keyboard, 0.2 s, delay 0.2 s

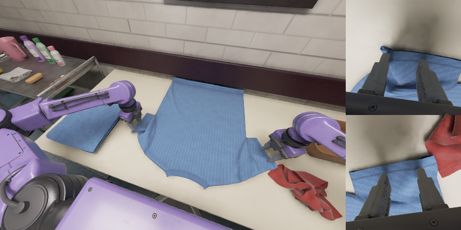R 410 512 198, 0 100 0, 14 0 -99, 42. L -185 512 350, 0 100 0, 44 0 90, 42. Base. Head 17 52. Camera 555, 0 78 62, 100 0 0

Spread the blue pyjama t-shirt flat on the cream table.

R> f7 L> f7
